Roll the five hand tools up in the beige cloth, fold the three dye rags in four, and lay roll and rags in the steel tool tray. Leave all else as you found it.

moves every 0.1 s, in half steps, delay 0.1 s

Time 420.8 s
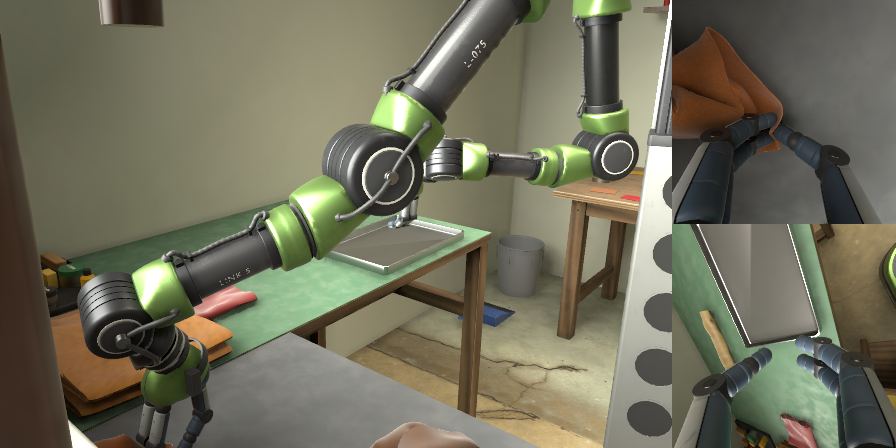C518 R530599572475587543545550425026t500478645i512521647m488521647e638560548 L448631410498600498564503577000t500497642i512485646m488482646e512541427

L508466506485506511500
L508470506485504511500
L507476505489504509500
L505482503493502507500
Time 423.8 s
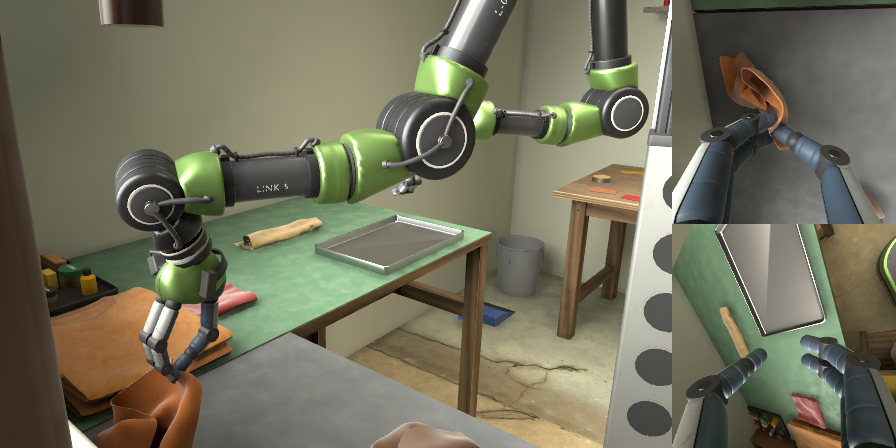C518 R532579571472587540542549424038t500472645i512527647m488527647e640538549 L450600413482597483569524569000t500497642i512485646m488482646e528531436

R541522487482506522500 L527440543478526529500
R543524486481504521500 L527440543477528530500
R542522485480504522500 L527440543477528530500
R540524484480504522500 L528442544476528532500
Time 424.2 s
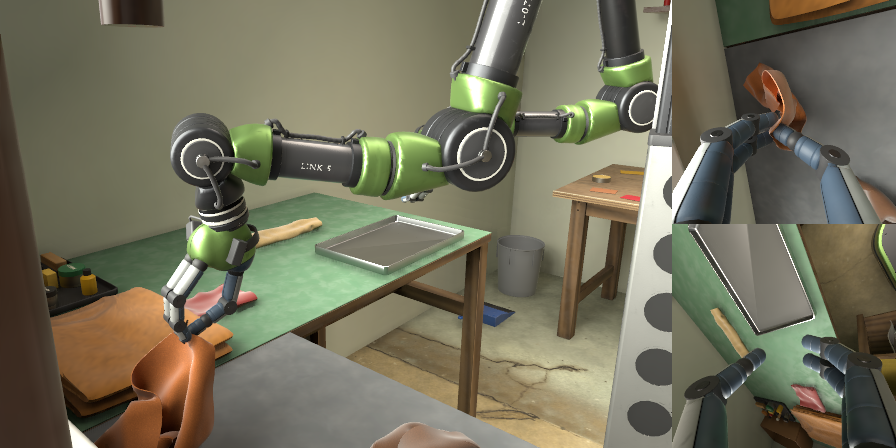C518 R538583568463587533534546418039t500471645i512528647m488528647e649536551 L453590420464590476572544554000t500497642i512485645m488483646e543537443

R537524484481506521500 L530444545478528531500
R534524482484506520500 L530448548481528528500
R531524480484504520500 L531452553486528524500
R528524478485504519500 L534458560490530518500
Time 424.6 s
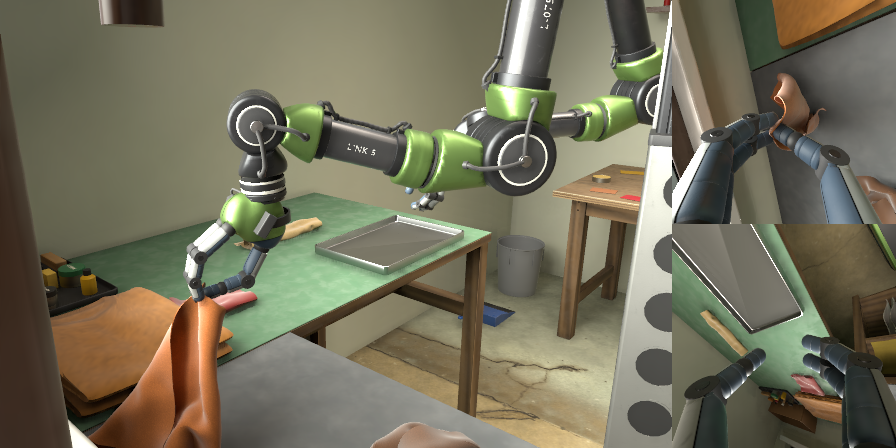C518 R544587565453585525526540412039t500471645i512528647m488528647e657533553 L457581427445579473571561536000t500497642i512485645m488483646e558540447

R523524474486504517500 L535464565495532514500
R518524474487504515500 L537468569498534511500
R515524471488502514500 L536470571499534509500
R515526471487502513500 L538472572499534509500
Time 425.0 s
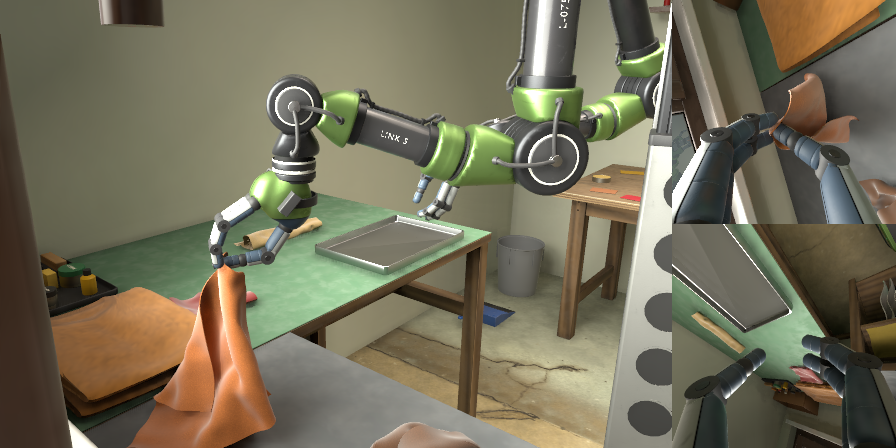C518 R547591561445581520520536409039t500471645i512528647m488528647e661530557 L463575438435574482570568521000t500497642i512485645m488483646e570541449

R515526471487502513500 L538472572500534510500
R515524471487504515500 L538472572500534510500
R516524470488504514500 L538472572502534508500
R515524471488504514500 L537472574500534507500
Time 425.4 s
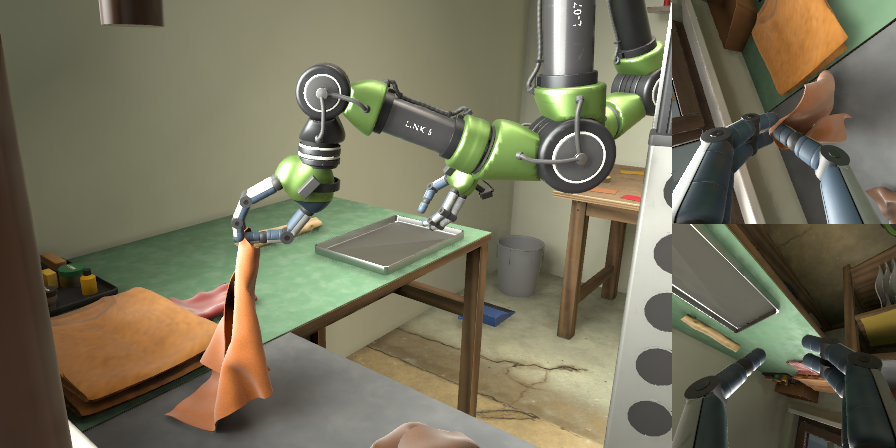C518 R549595556439578515516530406039t500471645i512528647m488528647e661529562 L469570451429570494569572507000t500497642i512486645m488483646e579540448

R515526471488502514500 L537472574500534507500
R515526471487502515500 L537472574499534509500
R513524470487502515500 L538474572499534509500
R510522471487504513500 L541478572500532507500
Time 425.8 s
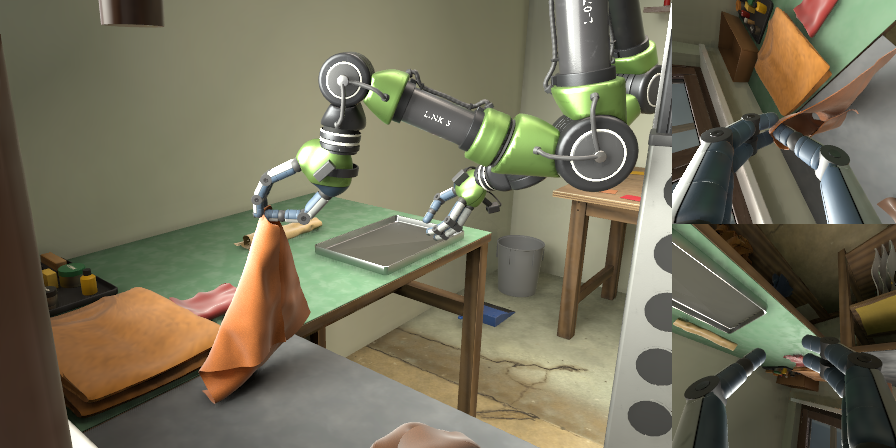C518 R551600551433573511512525404039t500471645i512528647m488528647e659529568 L475566463426567508566575493000t500497642i512486645m488483646e585539446

R508520471488504511500 L543482571501528506500
R505518472489502512500 L547486569501520503500
R502514472490502510500 L550492568501514503500
R499512473490502510500 L552494570500508500500
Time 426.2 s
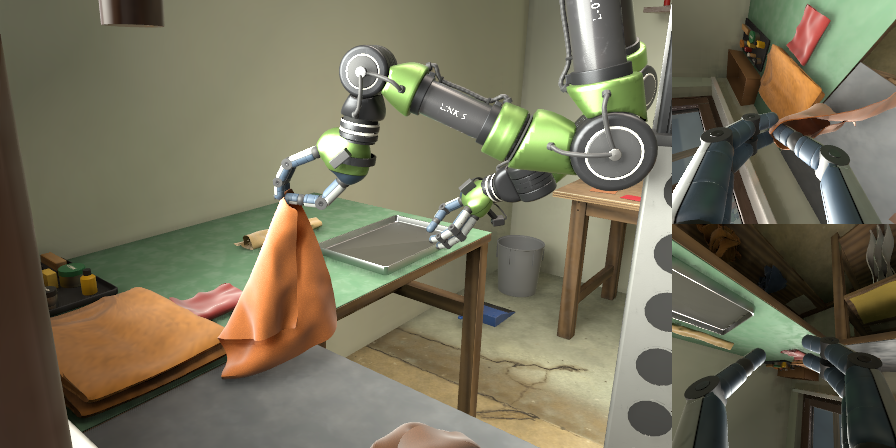C518 R552603547428569507509519402039t500471645i512528647m488528647e656529572 L482563475426564519562576484000t500497642i512486645m488483646e590537441

R497510473490502510500 L553498568501506498500
R495510475490502510500 L554498569501506498500
R495512475490502510500 L556500567501508498500
R494512474490502510500 L556500567
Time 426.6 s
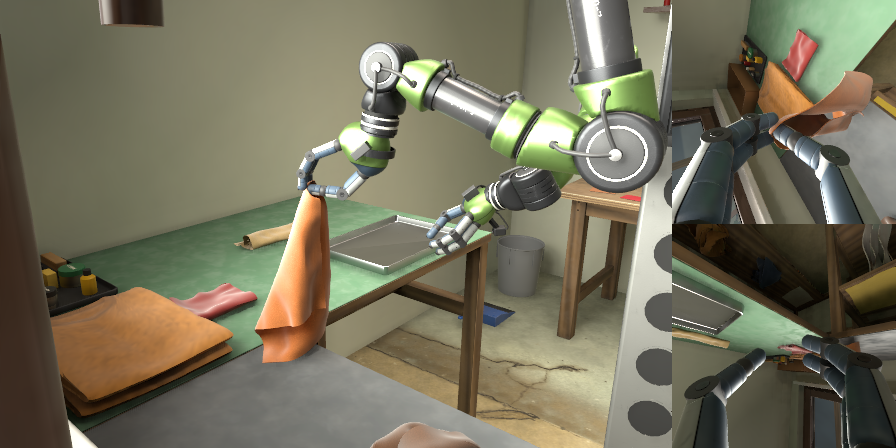C518 R551605542424564505506515401039t500471645i512528647m488528647e651531574 L491562487427565521562576482000t500497642i512486645m488483646e590536434

R495510472492502509500 L556500567501508498500
R495510472492502509500 L556500567
R495510475492502509500 L554500569499506497500
R495510475490502510500 L554500569499506497500
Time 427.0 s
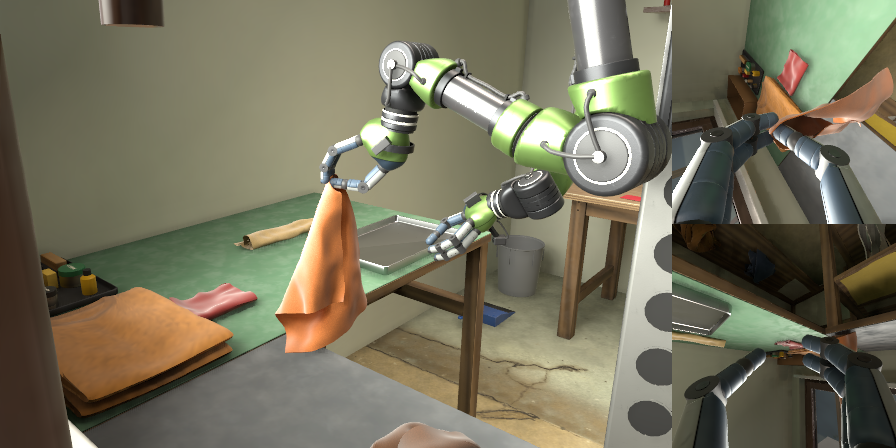C518 R550606538420560502504510401039t500471645i512528647m488528647e647532574 L500562498428565524562576479000t500497642i512486645m488483646e587536429

R495510475490502510500 L554500569499508497500
R495510472490502510500 L556500567
R495510472490502510500 L556500567501508498500
R494510474493502510500 L554500566
